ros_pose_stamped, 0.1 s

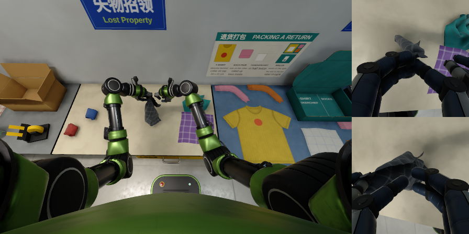R 589 87 1062, 30 36 -88, 1 -93 -38, 4, tips 0 -11 145, 12 10 147, -12 10 147. L 587 173 1075, 35 -20 -91, 3 -97 23, 0, tips 0 7 145, 12 -6 147, -12 -5 146. Base. Head 0 62. Camera 98 1 1754, 47 0 -88, 0 -100 0
right_pose: {position: {x: 0.5890, y: 0.0867, z: 1.0623}, orientation: {x: -0.970, y: 0.026, z: -0.148, w: 0.189}}
right_gripper: {position: 0.0039}
right_thumb: {thumb_x: 0.0000, thumb_y: -0.0112, thumb_z: 0.1454}
right_index: {index_x: 0.0115, index_y: 0.0098, index_z: 0.1467}
right_middle: {middle_x: -0.0115, middle_y: 0.0097, middle_z: 0.1465}
left_pose: {position: {x: 0.5868, y: 0.1731, z: 1.0753}, orientation: {x: 0.977, y: 0.035, z: 0.176, w: 0.111}}
left_gripper: {position: 0.0000}
left_thumb: {thumb_x: 0.0000, thumb_y: 0.0070, thumb_z: 0.1453}
left_index: {index_x: 0.0115, index_y: -0.0059, index_z: 0.1472}
left_middle: {middle_x: -0.0115, middle_y: -0.0050, middle_z: 0.1461}
base: {forward: 0.0000, left: 0.0000, turn_left: 0.000}
head: {pan: 0.000, tilt: 1.084}

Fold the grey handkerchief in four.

right_pose: {position: {x: 0.5959, y: 0.0754, z: 1.0402}, orientation: {x: -0.965, y: 0.096, z: -0.115, w: 0.217}}
right_gripper: {position: 0.0350}
right_thumb: {thumb_x: 0.0000, thumb_y: -0.0265, thumb_z: 0.1454}
right_index: {index_x: 0.0115, index_y: 0.0258, index_z: 0.1466}
right_middle: {middle_x: -0.0115, middle_y: 0.0254, middle_z: 0.1467}
left_pose: {position: {x: 0.5870, y: 0.1731, z: 1.0753}, orientation: {x: 0.978, y: 0.035, z: 0.176, w: 0.111}}
left_thumb: {thumb_x: 0.0000, thumb_y: -0.0070, thumb_z: 0.1385}
left_index: {index_x: 0.0115, index_y: 0.0059, index_z: 0.1413}
left_middle: {middle_x: -0.0115, middle_y: 0.0039, middle_z: 0.1425}
base: {forward: 0.0001, left: 0.0002, turn_left: 0.000}
head: {pan: 0.003, tilt: 1.083}
